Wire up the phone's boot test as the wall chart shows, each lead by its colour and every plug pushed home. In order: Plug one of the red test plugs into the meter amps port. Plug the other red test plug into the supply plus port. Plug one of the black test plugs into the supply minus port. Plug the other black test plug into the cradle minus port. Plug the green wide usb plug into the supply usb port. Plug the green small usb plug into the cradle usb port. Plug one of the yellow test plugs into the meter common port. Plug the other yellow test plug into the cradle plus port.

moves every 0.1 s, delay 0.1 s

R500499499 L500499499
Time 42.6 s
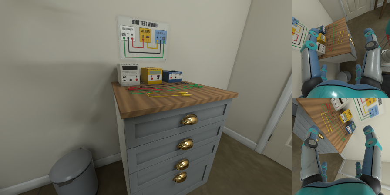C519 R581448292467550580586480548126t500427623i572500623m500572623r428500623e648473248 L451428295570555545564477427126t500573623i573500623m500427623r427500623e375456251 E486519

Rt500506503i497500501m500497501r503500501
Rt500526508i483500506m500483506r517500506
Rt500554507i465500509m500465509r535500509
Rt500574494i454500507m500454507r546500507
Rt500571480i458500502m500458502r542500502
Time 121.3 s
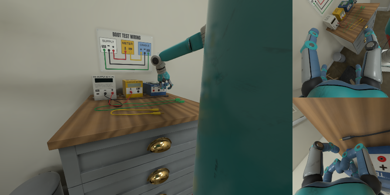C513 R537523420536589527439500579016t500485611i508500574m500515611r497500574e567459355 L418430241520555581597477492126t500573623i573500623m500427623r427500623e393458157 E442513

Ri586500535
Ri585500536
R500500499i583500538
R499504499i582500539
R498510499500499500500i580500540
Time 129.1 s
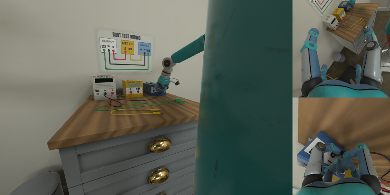C513 R525528422483589542407500463006t500489610i511500573m500508611r500500573e579455348 L418430241520555581597477492126t500573623i573500623m500427623r427500623e393458157 E442513

hold
hold
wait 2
R500498503504500502500
R500498503508500503500
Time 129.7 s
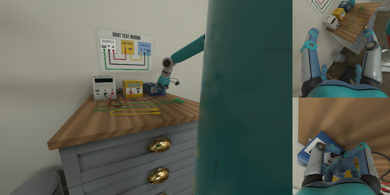C513 R525527422482588544407500463006t500489610i512500573m500508611r501500573e579454348 L418430241520555581597477492126t500573623i573500623m500427623r427500623e393458157 E442513

R501498503510500503500
R500498502509500503500
R500498503504500502500
R499498504499500500500
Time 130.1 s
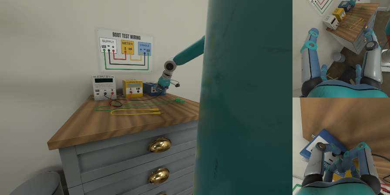C513 R524528423479582553407500463006t500489610i512500573m500508611r501500573e581454347 L418430241520555581597477492126t500573623i573500623m500427623r427500623e393458157 E442513

R498498506
R497498506499500500500
R497498507
R497498508
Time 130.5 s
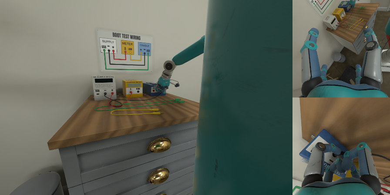C513 R524528424480584551407500463006t500490610i512500573m500509611r501500573e580455348 L418430241520555581597477492126t500573623i573500623m500427623r427500623e393458157 E442513

R496498509
R497499508
R497498508r510500495
R496498510
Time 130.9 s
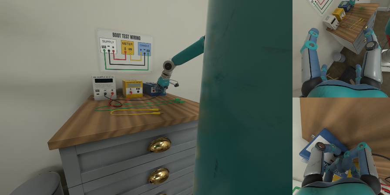C513 R524528425480584551407500463006t500489609i513500573m500509611r501500572e579455349 L418430241520555581597477492126t500573623i573500623m500427623r427500623e393458158 E442513

hold
hold
Rr510500495
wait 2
R497498506
R498498503
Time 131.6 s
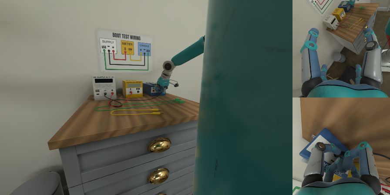C513 R524528426480584551407500463006t500490609i514500572m500509611r503500572e579455349 L418430241520555581597477492126t500573623i573500623m500427623r427500623e393458158 E442513

R499498500
R500497498
R500498497
R501498497
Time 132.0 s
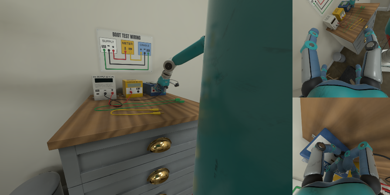C513 R524527425480584551407500463006t500490610i514500572m500509611r503500572e580454348 L418430241520555581597477492126t500573623i573500623m500427623r427500623e393458157 E442513

R501498497
R501498497
hold
hold
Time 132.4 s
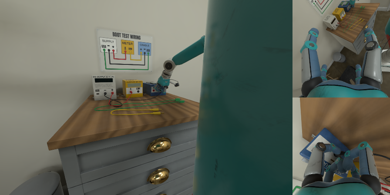C513 R524527424480584551407500463006t500489610i514500572m500508611r503500572e580454347 L418430241520555581597477492126t500573623i573500623m500427623r427500623e393458157 E442513

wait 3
Rt500508493i570500545m500484487r510500503
Rt500495501i577500540m500507500r486500543
Rt500494502i580500538m500509500r431500552
Rt500494502m500510500r402500538
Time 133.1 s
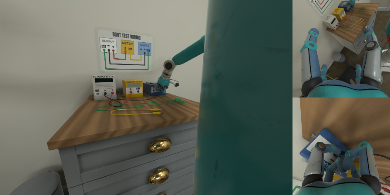C513 R524527424480584551407500463009t500488610i515500573m500510611r503500573e580454347 L418430241520555581597477492126t500573623i573500623m500427623r427500623e393458157 E442513

Rt500497501m500505501
R502498499t500500499m500500501
R503498498i584500535m500498500
R503496495t500501500i584500536
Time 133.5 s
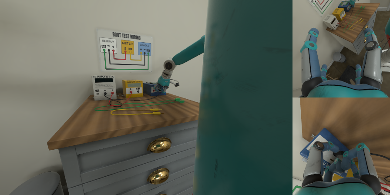C513 R524527424480584551407500463019t500484611i510500574m500516611r498500574e581454347 L418430241520555581597477492126t500573623i573500623m500427623r427500623e393458157 E442513

R504493492t500501500
R504488491i584500538
R504484490i583500539
R506479486497501499500i588500535
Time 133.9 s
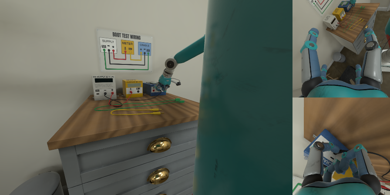C513 R526524421480584551407500463016t500485611i507500574m500515611r495500574e584452344 L418430241520555581597477492126t500573623i573500623m500427623r427500623e393458157 E442513

R508476481494504498500i587500536
R510482480494512499500i583500539
R512493482496521500500i581500540e507500495
R512500485498527500500i587500536
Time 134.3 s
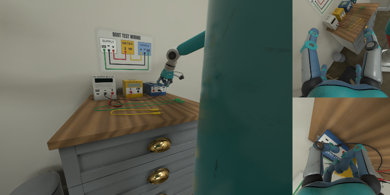C513 R530516413487587547403500475016t500486611i507500574m500515611r495500574e588449341 L418430241520555581597477492126t500573623i573500623m500427623r427500623e393458157 E442513

R512502486499529500500i585500538
R513503485499530500500i583500539
R512503486499530500500i588500535
R512503487499531500500i587500536
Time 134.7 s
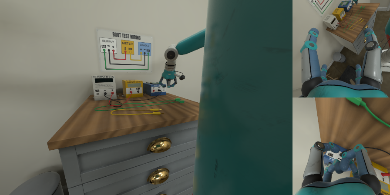C513 R536518407508588547402500518016t500485611i507500574m500515611r495500574e587450341 L418430241520555581597477492126t500573623i573500623m500427623r427500623e393458157 E442513

R512503486499531500500i583500539
R512503486499530501500i581500540
R513503486499530501500i587500536
R513504486499530501500i585500538
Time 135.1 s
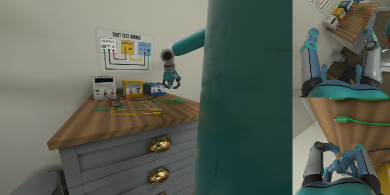C513 R542520400530589535423500564016t500486611i507500574m500515611r495500574e585451344 L418430241520555581597477492126t500573623i573500623m500427623r427500623e393458157 E442513

R512505487500530500500i583500539
R511506488500527500500i588500535
R509506490500522501500i587500536
R508505492500517501500i583500539
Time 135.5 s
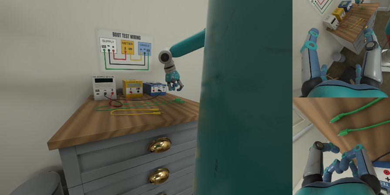C513 R547522395540589522451500587016t500486611i507500574m500515611r495500574e583452345 L418430241520555581597477492126t500573623i573500623m500427623r427500623e393458157 E442513

R506504494499512500500i581500540
R503502497499507500500i587500536
Ri585500538
Ri583500539
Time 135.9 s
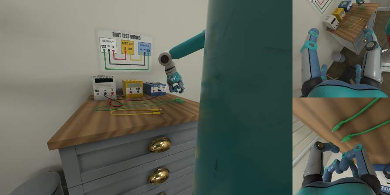C513 R548524393543589515465501594016t500485611i507500574m500515611r495500574e582452346 L418430241520555581597477492126t500573623i573500623m500427623r427500623e393458157 E442513

Ri588500535
R501499499t500499500i589500534m500498500r408500534
R502501496m500498499r409500535
R503503491500501501500t500503497i587500536m500493496r411500536
R504505486t500501500i589500534m500499500r408500534
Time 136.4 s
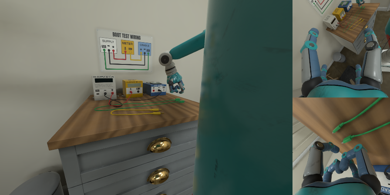C513 R549525391542589515466501594014t500485610i507500574m500513610r495500574e583452345 L418430241520555581597477492126t500573623i573500623m500427623r427500623e393458157 E442513

R504508481500502502500t500503498i587500536m500495497r410500536
R505510478500503502500t500499502i589500534m500502502r408500534
R506511476500503502500t500502499i587500536m500496498r410500536
R505512481t500500501i588500535m500503502
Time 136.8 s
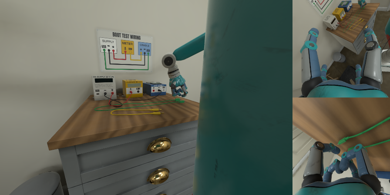C513 R551529382541590514469500595010t500487610i507500574m500510609r495500574e586450342 L418430241520555581597477492126t500573623i573500623m500427623r427500623e393458157 E442513

R503512488500501501500t500500501r413500538
R501509494i586500537m500503502r410500536
R500506498i584500538
Ri582500540
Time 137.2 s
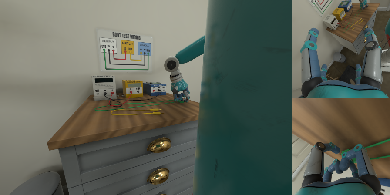C513 R552533379540591513470499595012t500487611i507500574m500512610r495500574e587450342 L418430241520555581597477492126t500573623i573500623m500427623r427500623e393458157 E442513

Ri587500536
Ri584500538m500501502
R500501499i583500539
Ri588500535m500502502
R501501498i586500537
R501500496i584500538m500502503
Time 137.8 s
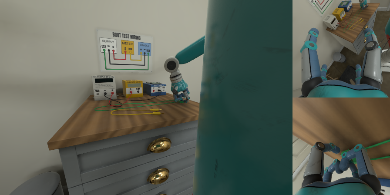C513 R552534379540591514470499595011t500487611i507500574m500512610r495500574e587450342 L418430241520555581597477492126t500573623i573500623m500427623r427500623e393458157 E442513

R502500495i582500540m500502503
R502501495i587500536m500502503
R502502495i584500538
R502502496i583500539m500503503
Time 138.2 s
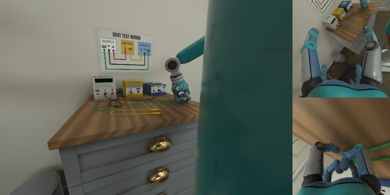C513 R552534377540591514470499595011t500487611i507500574m500511610r495500574e587450341 L418430241520555581597477492126t500573623i573500623m500427623r427500623e393458157 E442513

R502503496i588500535m500504503
R502504496i586500537
R502504497i584500538m500505504
R501503498i582500540m500501501
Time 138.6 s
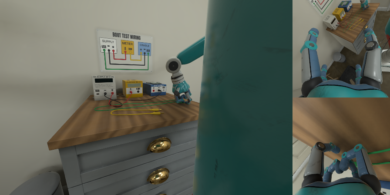C513 R553535375540591513470499595012t500487611i507500574m500513612r495500574e588449341 L418430241520555581597477492126t500573623i573500623m500427623r427500623e393458157 E442513

R501502498i587500536
Ri584500538m500501501
R501497500i583500539
R501491499i588500535m500502501
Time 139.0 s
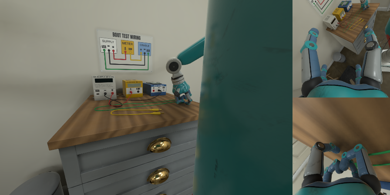C513 R553535375540591513470499595012t500487611i507500574m500512611r495500574e588449341 L418430241520555581597477492126t500573623i573500623m500427623r427500623e393458157 E442513

R499486505i586500537
R496486513i584500538m500500499
R492490523i582500540
R490495530i587500536
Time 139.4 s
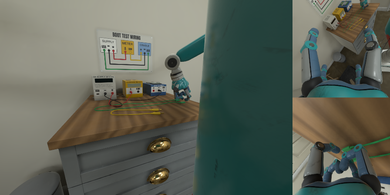C513 R551530380540591513470499595013t500487611i507500574m500513611r495500574e587450342 L418430241520555581597477492126t500573623i573500623m500427623r427500623e393458157 E442513

R489497532500499500500i584500538
R490497529i583500539
R493501523i588500535
R495505515i586500537
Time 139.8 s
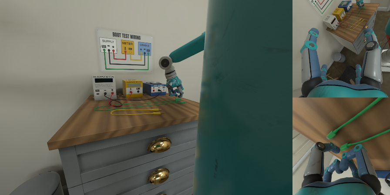C513 R546530393540591513469500595013t500487611i507500574m500513611r495500574e580454347 L418430241520555581597477492126t500573623i573500623m500427623r427500623e393458157 E442513

R498507508i584500538
R500505503i582500540
R500502502i587500536
R499501503i584500538
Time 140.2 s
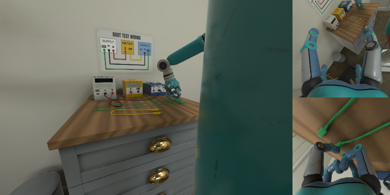C513 R546532395540591513469500595012t500487611i507500574m500513611r495500574e578455349 L418430241520555581597477492126t500573623i573500623m500427623r427500623e393458157 E442513

R499501504i583500539
R499501505i588500535
R499501505i586500537
R499501505t500499502i584500538
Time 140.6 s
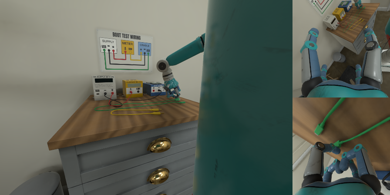C513 R545533397540591513469500595011t500488610i507500574m500513611r495500574e577456350 L418430241520555581597477492126t500573623i573500623m500427623r427500623e393458157 E442513

R499503504i582500540
R499504504i587500536
R500505503t500497502i584500538
R500506502t500497502i583500539
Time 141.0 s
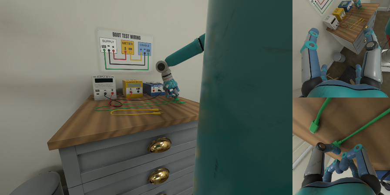C513 R544534399540591513469500595012t500488611i507500574m500513611r495500574e575457351 L418430241520555581597477492126t500573623i573500623m500427623r427500623e393458157 E442513

R500502502t500499500i588500535
Ri586500537
Rt500499501i584500538
R500497500i582500540
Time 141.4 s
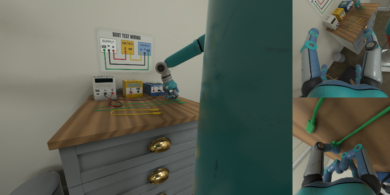C513 R544535400540591513469500595012t500488610i507500574m500513611r495500574e575458351 L418430241520555581597477492126t500573623i573500623m500427623r427500623e393458157 E442513

R501493500i587500536
R501489500t500499501i584500538
R502486496500500499500i583500539
R504485490t500501500i588500535
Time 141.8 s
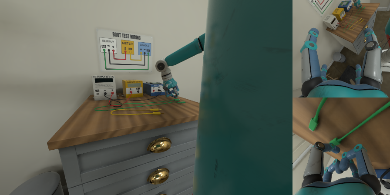C513 R544531399540591513469500595013t500486612i507500574m500513611r495500574e576456350 L418430241520555581597477492126t500573623i573500623m500427623r427500623e393458157 E442513

R506487487501500498500i586500537
R506491487i584500538
R505494489i582500540
R504495492500500499500i587500536
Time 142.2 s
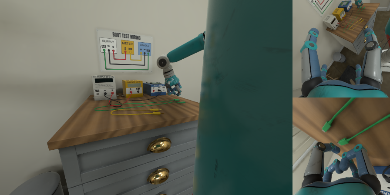C513 R547527394542590514469499595012t500488612i507500574m500513611r495500574e580454347 L418430241520555581597477492126t500573623i573500623m500427623r427500623e393458157 E442513

R502497495i584500538
R501498498i583500539
Ri588500535
R501499500i586500537
Rt500498499i584500538m500501500
R499502500500501500500t500492499i582500540m500507500
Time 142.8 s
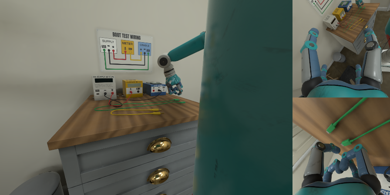C513 R547527393543589514469500595012t500488611i507500574m500513611r495500574e580453347 L418430241520555581597477492126t500573623i573500623m500427623r427500623e393458157 E442513

R497506500500502500500i587500536
R495510500500504500500i584500538
R493514500500505500500i583500539
R494514500500504500500i588500535
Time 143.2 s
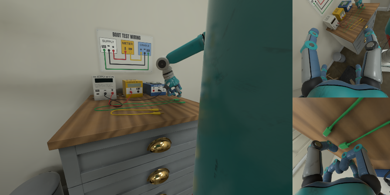C513 R545531393544589512474500597026t500480611i507500574m500519611r495500574e577456349 L418430241520555581597477492126t500573623i573500623m500427623r427500623e393458157 E442513

R496513500i586500537
R499510500i584500538
R500507500i582500540
R500503500i587500536
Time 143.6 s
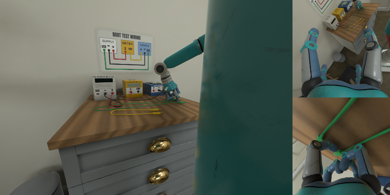C513 R544536393544589511475500597026t500480611i507500574m500520611r495500574e575458351 L418430241520555581597477492126t500573623i573500623m500427623r427500623e393458157 E442513

Ri584500538
Rt500500501i583500539
Ri588500535
Rt500502501i589500534m500499501r408500534
Rt500506501m500496501
R499500500t500507500m500495500
Rt500507500m500495500
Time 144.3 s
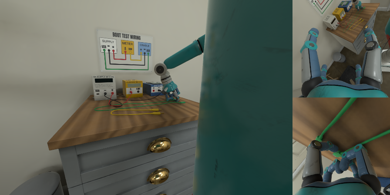C513 R544536393544589511475500597020t500484611i507500574m500518611r495500574e575458351 L418430241520555581597477492126t500573623i573500623m500427623r427500623e393458157 E442513

Rt500505500m500495500
Rt500501500m500495500
Rt500502498i588500535m500492496r410500535
R501501499t500509492i584500538m500483487r414500539
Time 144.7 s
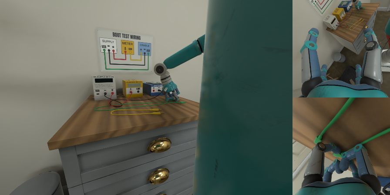C513 R543536393544589511475500597013t500488611i507500574m500514611r495500574e575458351 L418430241520555581597477492126t500573623i573500623m500427623r427500623e393458157 E442513

Rt500515487i579500542m500477479r418500542
Rt500516487i575500544m500477479r423500545
R500496499i572500546r425500546
R500491499i571500546m500476479r427500547
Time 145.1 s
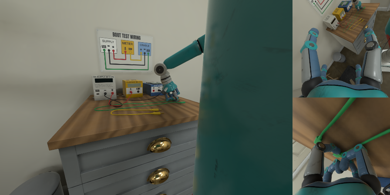C513 R543536393544589511475500597011t500489611i507500574m500513611r496500574e575458351 L418430241520555581597477492126t500573623i573500623m500427623r427500623e393458157 E442513

R498482499t500514489i569500547m500478482r428500547
R494474498500498500500t500510492i567500548m500483487r430500548
R480476495500492499500t500507495i566500548m500487492r431500548
R463482492500486499500i567500548m500487491r430500548
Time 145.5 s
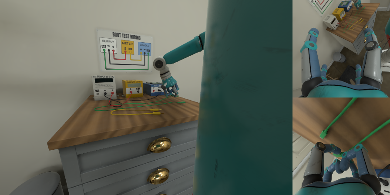C513 R539528392543589514470500595011t500489611i508500574m500514611r496500574e575456351 L418430241520555581597477492126t500573623i573500623m500427623r427500623e393458157 E442513

R450487490500481499500r429500548
R445489488500479499500t500508494
R444491488501478499500
R445492488501478500500
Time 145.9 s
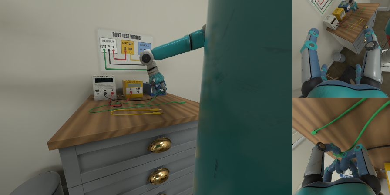C513 R517523388538588527443500582011t500488611i507500574m500513611r496500574e564460355 L418430241520555581597477492126t500573623i573500623m500427623r427500623e393458157 E442513

R444493488500479500500
R444494488500479499500e461507508
R444496488501478499500e462504505
R444497487501478500500
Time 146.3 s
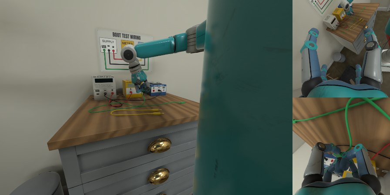C513 R492521383529588538420500560011t500489611i507500574m500513611r496500574e548463359 L418430241520555581597477492126t500573623i573500623m500427623r427500623e393458157 E442513

R444499487501478500500
R445499488501478500500
R445500488501478500500
R444500488501478500500
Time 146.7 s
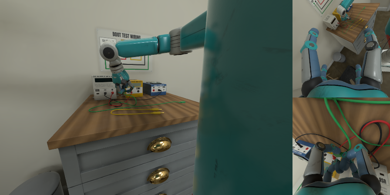C513 R467521378515587546405500530011t500489611i507500574m500513611r496500574e531466358 L418429241520555581597477492126t500573623i573500623m500427623r427500623e393458157 E442513

R445500489501478500500
R445500489501478500500
R449502493501477500500t500509493i568500547m500486491
R454505499501476501500t500511491m500484488
